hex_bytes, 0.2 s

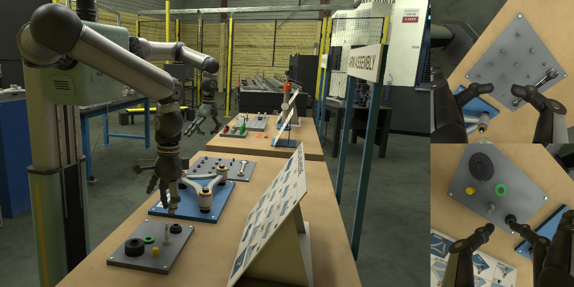R -116 399 873, 0 100 0, -47 0 88, 27, tips 0 -23 145, 23 101 130, 0 21 146, -23 100 131. L -26 350 1563, -1 100 1, 89 1 45, 27, tips 0 23 129, 23 -101 131, 0 -21 130, -23 -102 129. Base. Camera 499, 1 24 97, 100 -3 0

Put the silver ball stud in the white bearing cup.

89A6FB852800800800C908008008008008008008008008008008008007FD7FA7FD800800800C9E800800800800800800800800800800800800800800800
